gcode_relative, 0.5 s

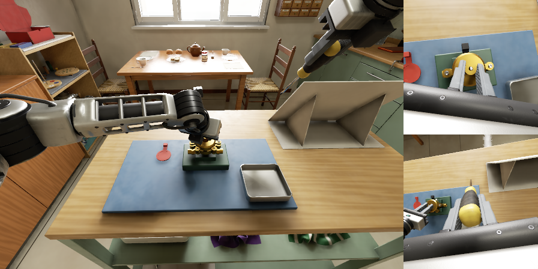R 481 -302 372, 58 1 -82, 2 -100 0, 29. L 528 -60 127, 52 -24 -82, -41 -91 0, 20. Base. Head -6 40. Camera 125 -8 477, 76 -8 -65, -10 -100 0

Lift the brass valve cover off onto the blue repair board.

T1 G91 G1 X0.0 Y0.0 Z0.0 A0.0 B0.0 C0.0 S18.9
T2 G91 G1 X-14.9 Y23.7 Z55.1 A0.0 B0.0 C0.0 S0.5
